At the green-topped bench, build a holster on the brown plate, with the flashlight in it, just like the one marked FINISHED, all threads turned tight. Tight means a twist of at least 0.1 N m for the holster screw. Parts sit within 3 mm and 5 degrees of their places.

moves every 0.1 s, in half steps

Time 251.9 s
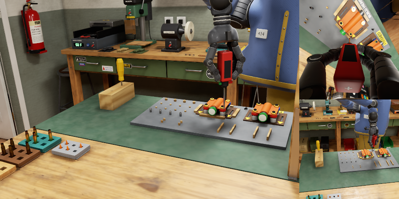C520 R562578536503599485598501522036t500471677i515529678m485529678e504459636

R508490502500566500500e509498484
R510492503500566500500e510498482
R509496505502566501500e513498479
R510496503502564501500t500522492i500485496e514496477
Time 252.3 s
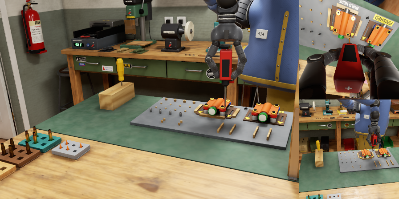C520 R563578537495599486596501472036t500471677i515529678m485529678e507458632

R510494503500564500500e514496477
R511496504500566500500e512498475
R511498504500566500500e513500473
R510498503499564502500e514502471
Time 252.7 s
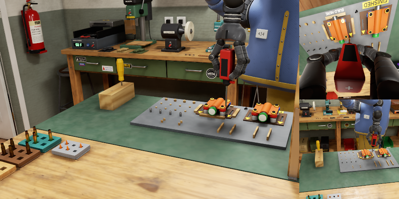C520 R564577538490599490575501433036t500471677i515529678m485529678e510457627

R510500503499560502500e513504473
R508498502500538500500e507504485
Re501502496
hold
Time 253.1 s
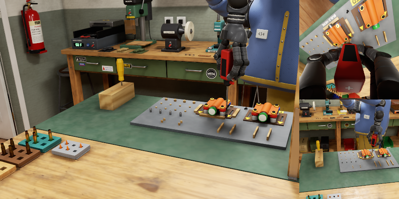C520 R565578538486599494547501412036t500471677i515529678m485529678e512457623

hold
R492500493
R483504486501500498500
R488516490
